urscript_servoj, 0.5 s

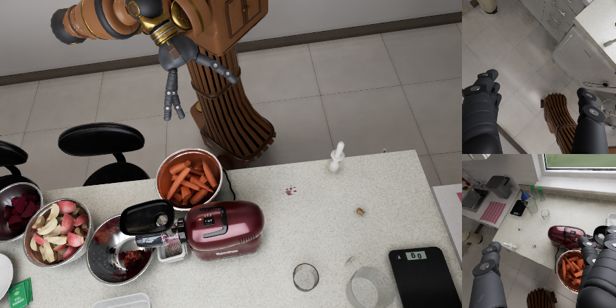R joints 32 117 112 -77 70 -46, 480 -497 589, 72 -12 -68, -32 -93 -18, 126, tips 0 -76 145, 23 102 130, 0 74 147, -23 102 130. L joints 30 103 132 -74 82 -51, 418 372 434, 43 -6 -90, -4 -100 5, 126, tips 0 76 145, 23 -74 147, 0 -74 147, -23 -74 147. Torso joints 846. Camera 915 -784 1200, -40 29 -87, 74 66 -12
servoj([0.5620, 2.0346, 1.9515, -1.3427, 1.2160, -0.7994]) # right
rq_move(0) # right
set_thumb([0.000, -0.076, 0.145]) # right
set_index([0.023, 0.102, 0.130]) # right
set_middle([0.000, 0.074, 0.147]) # right
set_ring([-0.023, 0.102, 0.130]) # right
servoj([0.5269, 1.8059, 2.2979, -1.2914, 1.4346, -0.8888]) # left
rq_move(0) # left
set_thumb([0.000, 0.076, 0.145]) # left
set_index([0.023, -0.074, 0.147]) # left
set_middle([0.000, -0.074, 0.147]) # left
set_ring([-0.023, -0.074, 0.147]) # left
set_torso([0.846])

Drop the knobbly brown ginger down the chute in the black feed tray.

servoj([0.3001, 1.9732, 1.8917, -1.4415, 0.8817, -0.5660]) # right
set_thumb([0.000, -0.075, 0.145]) # right
set_index([0.023, 0.103, 0.129]) # right
set_ring([-0.023, 0.103, 0.129]) # right
servoj([0.5250, 1.8106, 2.2981, -1.2887, 1.4306, -0.8897]) # left
